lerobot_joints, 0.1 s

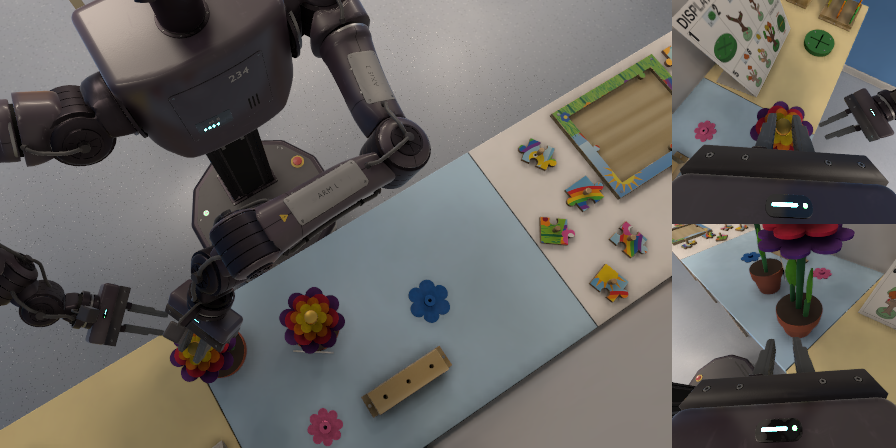R joints 21 118 -78 127 13 28 -120, 343 -330 121, 53 62 -57, 76 -65 0, 24. L joints 86 -5 -72 84 -69 -19 -76, 449 -263 270, 26 -59 -77, -92 -40 0, 22. Torso joints 720. Base. Camera 594 -74 1127, -23 15 -96, 53 85 0
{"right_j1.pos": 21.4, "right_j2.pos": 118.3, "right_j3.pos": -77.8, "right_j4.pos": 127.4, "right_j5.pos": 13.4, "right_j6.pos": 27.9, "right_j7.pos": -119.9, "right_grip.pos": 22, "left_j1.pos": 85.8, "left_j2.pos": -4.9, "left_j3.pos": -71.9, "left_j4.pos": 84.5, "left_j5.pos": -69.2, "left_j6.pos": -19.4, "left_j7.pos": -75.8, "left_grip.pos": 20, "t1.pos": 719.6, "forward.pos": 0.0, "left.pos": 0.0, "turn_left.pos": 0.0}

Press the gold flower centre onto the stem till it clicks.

{"right_j1.pos": 21.4, "right_j2.pos": 118.2, "right_j3.pos": -77.8, "right_j4.pos": 127.4, "right_j5.pos": 13.5, "right_j6.pos": 27.9, "right_j7.pos": -119.9, "right_grip.pos": 22, "left_j1.pos": 85.9, "left_j2.pos": -4.9, "left_j3.pos": -71.8, "left_j4.pos": 84.5, "left_j5.pos": -69.3, "left_j6.pos": -19.4, "left_j7.pos": -75.8, "left_grip.pos": 32, "t1.pos": 719.8, "forward.pos": -0.1, "left.pos": 0.1, "turn_left.pos": 0.0}
